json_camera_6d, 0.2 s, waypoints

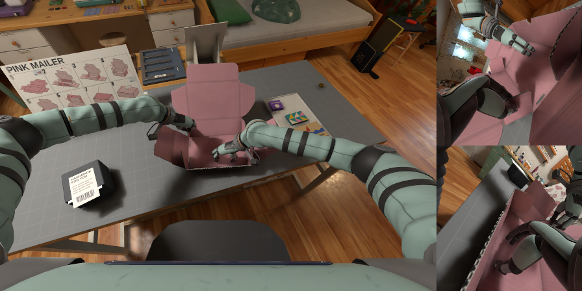R 26 57 693, -1 54 84, -99 -11 7, 45, tips 13 11 104, 19 70 105, 4 68 105. L -120 -61 703, -1 27 96, -100 8 -4, 0, tips 11 -33 104, 16 -44 104, 4 -44 104. Base. Head 0 55. Camera 626, 0 -55 -84
{"right": {"position": [0.026, 0.057, 0.693], "rotation": [-0.130, 0.831, -0.540, -0.991, -0.112, 0.066], "gripper": 0.045, "thumb": [0.013, 0.011, 0.104], "index": [0.019, 0.070, 0.105], "middle": [0.004, 0.068, 0.105]}, "left": {"position": [-0.120, -0.061, 0.703], "rotation": [0.089, 0.959, -0.268, -0.996, 0.083, -0.035], "gripper": 0.000, "thumb": [0.011, -0.033, 0.104], "index": [0.016, -0.044, 0.104], "middle": [0.004, -0.044, 0.104]}, "base": [0.000, 0.000, 0.000], "head": [0.002, 0.959]}

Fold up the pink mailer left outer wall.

{"right": {"position": [0.029, 0.062, 0.702], "rotation": [-0.134, 0.831, -0.540, -0.991, -0.109, 0.078], "gripper": 0.046, "thumb": [0.012, 0.010, 0.104], "index": [0.018, 0.069, 0.105], "middle": [0.003, 0.069, 0.105]}, "left": {"position": [-0.120, -0.038, 0.708], "rotation": [0.070, 0.975, -0.210, -0.997, 0.066, -0.027], "gripper": 0.000, "thumb": [0.016, -0.050, 0.097], "index": [0.017, -0.034, 0.100], "middle": [0.004, -0.038, 0.101]}, "base": [0.000, 0.000, 0.000], "head": [0.001, 0.959]}
